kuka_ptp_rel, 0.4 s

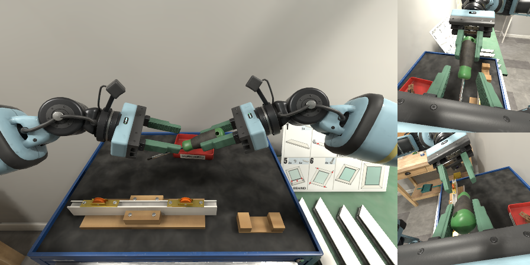R joints 92 45 -75 110 -56 42 -40, 433 -17 216, 0 92 -40, 100 -1 -1, 33. L joints 89 53 -74 116 -59 36 -48, 432 55 221, 12 -93 -35, -98 -6 -18, 48. Torso joints 502. Base. Head 0 38. Camera 121 0 480, 79 0 -61, 0 -100 0

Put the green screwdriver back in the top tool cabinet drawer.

R: PTP_REL {A1 -0.03, A2 0.02, A3 0.02, A4 -0.01, A5 0.03, A6 0.02, A7 -0.05}
R: GRIP(1.4)
L: PTP_REL {A1 4.24, A2 -1.52, A3 -8.83, A4 4.63, A5 -18.52, A6 -12.19, A7 11.45}
